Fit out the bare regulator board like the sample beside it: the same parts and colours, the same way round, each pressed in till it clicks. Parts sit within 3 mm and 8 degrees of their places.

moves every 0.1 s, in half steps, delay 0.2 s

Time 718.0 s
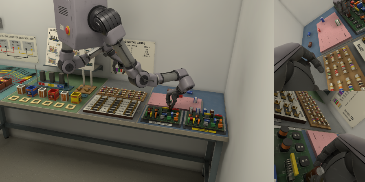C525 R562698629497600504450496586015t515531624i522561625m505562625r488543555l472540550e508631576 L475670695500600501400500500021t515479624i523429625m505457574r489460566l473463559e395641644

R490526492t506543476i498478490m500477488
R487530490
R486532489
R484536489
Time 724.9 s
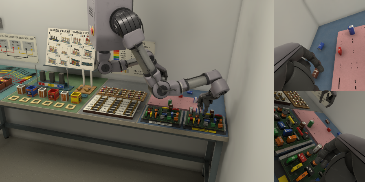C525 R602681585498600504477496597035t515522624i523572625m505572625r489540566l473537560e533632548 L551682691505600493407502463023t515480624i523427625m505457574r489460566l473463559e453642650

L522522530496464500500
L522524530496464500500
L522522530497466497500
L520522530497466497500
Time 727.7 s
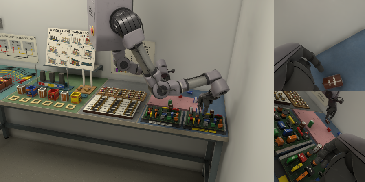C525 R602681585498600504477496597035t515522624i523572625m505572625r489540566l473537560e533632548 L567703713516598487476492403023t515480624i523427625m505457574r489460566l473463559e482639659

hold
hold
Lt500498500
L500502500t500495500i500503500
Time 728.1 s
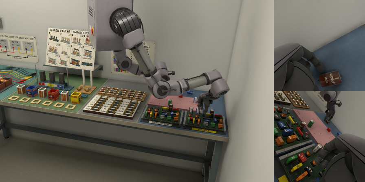C525 R602681585498600504477496597035t515522624i523572625m505572625r489540566l473537560e533632548 L567708713516598486477490403023t515480624i523427625m505457574r489460566l473463559e484638659

hold
L500500500t500496500i500503500
Lt500497500i500503500
Lt500497500i500503500
Lt500497500i500503500
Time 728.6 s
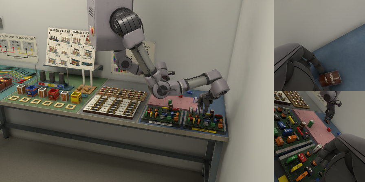C525 R602681585498600504477496597035t515522624i523572625m505572625r489540566l473537560e533632548 L567709713516598486477490403017t515475624i523430625m505457574r489460566l473463559e484638659

Lt500496500i500503500
Li500503500
Lt500496500i500503500
Lt500499500i500501500
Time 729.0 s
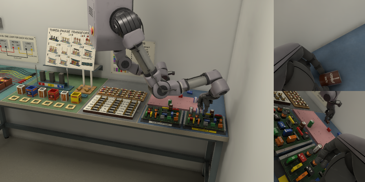C525 R602681585498600504477496597035t515522624i523572625m505572625r489540566l473537560e533632548 L567709713516598486477490403012t515472624i522433625m505457574r489460566l473463559e484638659

Lt500494498i499505498m500500499r500500499l500500499
Lt501489497i499510497m500500497r500500497l500500497
Lt501488497i499511497
Li499511497m500500497r500500497
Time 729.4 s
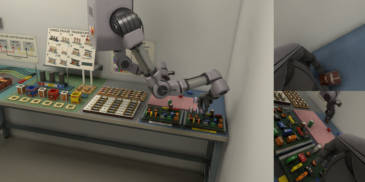C525 R602681585498600504477496597035t515522624i523572625m505572625r489540566l473537560e533632548 L567709713516598486477490403009t515470624i522435625m505457573r489460565l473463558e484638659

Lt502489497i499511497m500500497r500500497l500500498
Lm500500497l500500498
Lm500500497r500500497l500500498
Lm500500497l500499498
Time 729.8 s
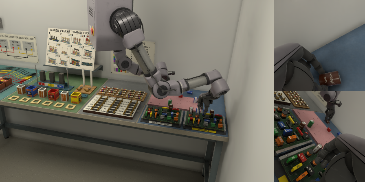C525 R602681585498600504477496597035t515522624i523572625m505572625r489540566l473537560e533632548 L567709713516598486477490403008t514469624i522435625m505457569r489460561l473463555e484638659

R499500503t500498500i500502500m500502500 L500496500m500500497r500499497l500499498
R497494517506500499500 L500482500498500501500
R493488534515498500500 L500466496497502499500t503489497m500499498r500499498l500499498
R492486541518498501500 L509460481492512497500
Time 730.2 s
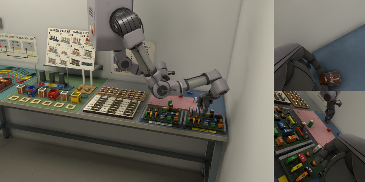C525 R602681586498600504477495597036t515521624i523573625m505573625r489540566l473537560e533632549 L567708713515598486477489403008t514469624i522435625m505457565r488459558l473462553e483638659

R491488539517498499500 L515464460485520496500
R492488541519498498500 L521468449480526494500m500499498r500499499l500499499
R492488541519498498500 L520474447480528494500
R492486541517498499500 L523476448480528494500
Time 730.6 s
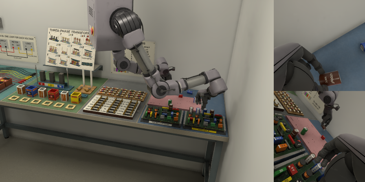C525 R601678595499599517476483595038t515520624i523574625m505574625r489540566l473537560e532633550 L569700706516596476468483407009t515469624i522435625m505456564r488459557l472461551e481639658

R493486538517498499500 L523476448478528495500
R494486540518498501500 L524474446477528493500
R492486541518498501500 L522474446477528493500
R492486541517498499500 L520478447478528495500
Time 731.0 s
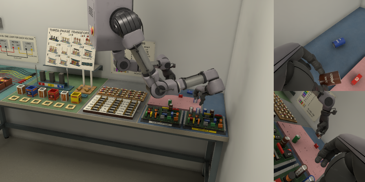C525 R599675604500595530474471592038t515520624i523574625m505574625r489540566l473537560e531633552 L574694694513590459448471420009t515469624i522435625m505455562r488458556l472460550e482639657

R494488540519498498500 L523478448480528494500
R494488540519498498500 L525476447479528492500
R492488541518498501500 L524474446477528493500
R492488541518498501500 L522476446478526495500
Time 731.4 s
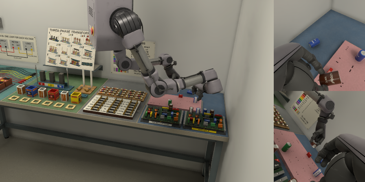C525 R598672613500591542472459587038t515520624i523574625m505574625r489540566l473537560e530633554 L578689682507582443431463438009t515469624i522435625m505455562r488458556l472460550e484638657

R493488538517498499500 L524478446478526495500
R493488538517498499500 L524478446479528492500
R492488541517498499500 L525476447479528492500
R492488541519498498500 L522478446478528495500
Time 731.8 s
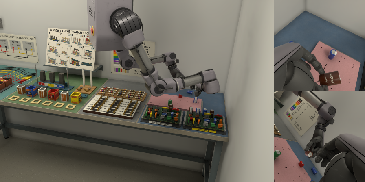C525 R596669622499584554471449581038t515520624i523574625m505574625r489540566l473537560e530633557 L583684669497571430419458460009t515469624i522435625m505455562r488458556l472460550e489637658

R492488541519498498500 L524478446478528495500
R492488541518498501500 L524476446480528494500
R493488538515498500500 L523478448481526493500
R497492523511498500500 L514486467488514497500
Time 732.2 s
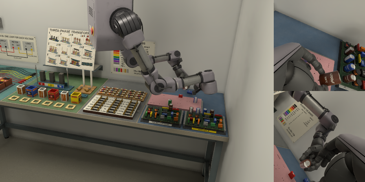C525 R595667631499577563469440574038t515520624i523574625m505574625r489540566l473537560e530632560 L587679658486561422412457482009t515469624i522435625m505455562r488458556l472460550e497633659

hold
hold
L499502503500500500500
L501500502
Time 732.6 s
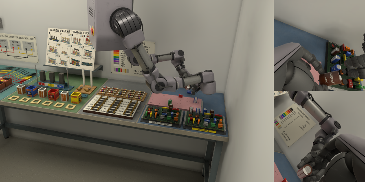C525 R594665636498572569468434568038t515520624i523574625m505574625r489540566l473537560e531632563 L589676651478555419409459496009t515469624i522435625m505455562r488458556l472460550e502630659

hold
hold
R498500501
R498500501
R498500501
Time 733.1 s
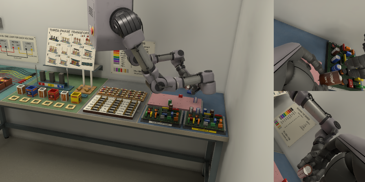C525 R594665636498572569468434568038t515520624i523574625m505574625r489540566l473537560e531632563 L589676651478555419409459496009t515469624i522435625m505455562r488458556l472460550e502630659

hold
hold
R487514515506496499500
R475526527512492497500
R478526530508494499500
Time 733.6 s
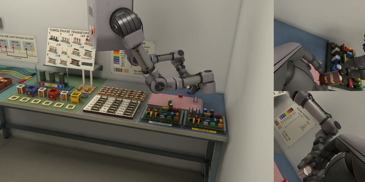C525 R593665636498572569468434568038t515520624i523574625m505574625r489540566l473537560e530632563 L589676651478555419409459496009t515469624i522435625m505455562r488458556l472460550e502630659

R492520521 L500500500
R498510510
R499502503502500499500
hold
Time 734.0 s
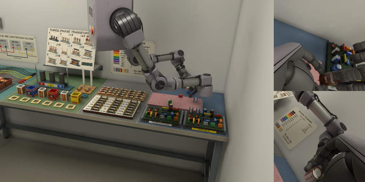C525 R590670642496568573465431563038t515520624i523574625m505574625r489540566l473537560e531630566 L589676651478555419409459496009t515469624i522435625m505455562r488458556l472460550e502630659

R502500499500500500500t500501500i500499500m500499500
Rt500504500i500496500m500495500
R500500500
Ri500496500m500495500
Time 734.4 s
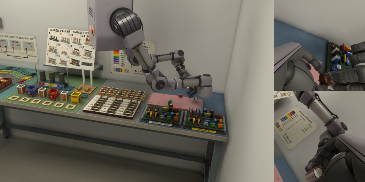C525 R590670642496568573465430563038t515520624i523574625m505574625r489540566l473537560e531630566 L589676651478555419409459496009t515469624i522435625m505455562r488458556l472460550e502630659

Rt500503500i500496500m500495500
Rm500495500
Ri500496500m500495500
Rt500503500i500496500m500495500
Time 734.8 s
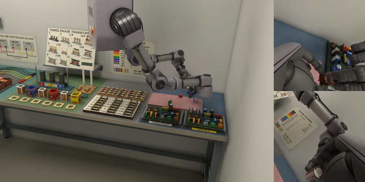C525 R590670642496568573465431563028t515524624i522569625m505567625r489540566l473537560e531630566 L589676651478555419409459496009t515469624i522435625m505455562r488458556l472460550e502630659

Rm500495500
Rt500503500i500496500m500501500
Rt500498500i500496500m500501499
Ri500496500
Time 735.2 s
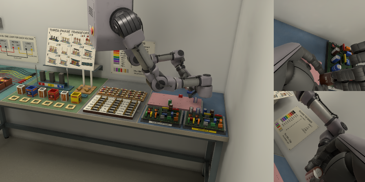C525 R589670642496568573465430563021t515527624i522564625m505562626r489540566l473537560e531630566 L589676651478555419409459496009t515469624i522435625m505455562r488458556l472460550e502630659

Rt501508498i500498499m500495498
Rt502523494i499492497m500489496r500500497l500500498
Ri499491497
Rt502523493i499488496m500488496r500500497l500500497
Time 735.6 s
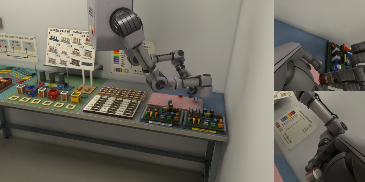C525 R589670642496568573465430563021t515526624i522561625m505562624r489540566l473537560e531630566 L590676651478555419409459496009t515469624i522435625m505455562r488458556l472460550e502630659

Rt503526491i499486495m500486494r500500497
Rt503528489i499485494m500484493l500500498
Rt504530488i499483494m500483492r500500497l500500498 Lt504489497i499512496r500499500
Rt504532487i499483493m500482492r500501497l500500498 Lt503492498i499509498
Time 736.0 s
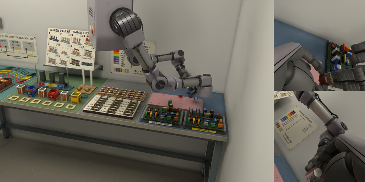C525 R590670642496568573465431563017t515530624i522561625m505561625r489540562l473537557e531630566 L589676651478555419409459496009t515469624i522435625m505455562r488458556l472460550e502630659

Rt504532486i499482493l500500498 Lt501497499i500503499r500499500
Rt504534485m500482491r500501497l500501498 Lt499500500i500499500r500501500
Rl500501498 Lt499501500
Rt504535484i499482492m500481490r500501498l500501498 Lt500501500i500499500
